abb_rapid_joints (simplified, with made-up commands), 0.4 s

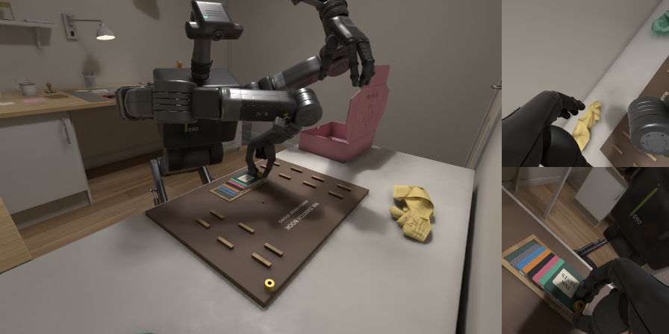R joints 119 -8 -96 64 129 -115 -132, 451 59 806, 0 0 -100, -87 -49 0, 19, tips 14 30 125, 23 63 125, 7 64 126, -10 40 66, -22 39 59. L joints 148 44 -85 94 93 -97 50, 541 210 1067, 0 0 -100, -100 0 0, 96, tips 15 12 123, 21 -106 124, 4 -106 125, -13 -107 122, -28 -104 102. Torso joints 94. Camera 1016 -289 1121, -79 44 -42, 47 88 4
T_ROB_R: MoveAbsJ [119.4,-7.9,-95.7,64.1,129.2,-115.1,-132.3], v10, fine, tool0;
T_ROB_R: g_MoveTo 18.8;
T_ROB_R: Set_thumb [14.5,29.5,124.6];
T_ROB_R: Set_index [23.3,63.2,125.4];
T_ROB_R: Set_middle [6.6,63.5,125.5];
T_ROB_R: Set_ring [-9.8,40.5,66.2];
T_ROB_R: Set_little [-21.6,39.4,59.3];
T_ROB_L: MoveAbsJ [148.4,44.4,-84.9,93.8,92.6,-97.0,49.7], v10, fine, tool0;
T_ROB_L: g_MoveTo 96.0;
T_ROB_L: Set_thumb [15.1,12.0,123.1];
T_ROB_L: Set_index [21.1,-105.7,124.2];
T_ROB_L: Set_middle [4.0,-106.2,125.3];
T_ROB_L: Set_ring [-12.5,-106.9,121.5];
T_ROB_L: Set_little [-28.1,-104.4,102.2];
Set_torso [93.8];

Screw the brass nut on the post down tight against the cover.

T_ROB_R: MoveAbsJ [119.6,-8.0,-95.7,64.2,128.6,-115.1,-133.0], v10, fine, tool0;
T_ROB_R: Set_thumb [14.6,29.4,124.6];
T_ROB_R: Set_index [23.3,63.1,125.5];
T_ROB_R: Set_ring [-9.9,40.6,66.2];
T_ROB_R: Set_little [-21.1,39.4,59.4];
T_ROB_L: MoveAbsJ [148.5,44.4,-84.9,93.7,92.6,-97.1,49.6], v10, fine, tool0;
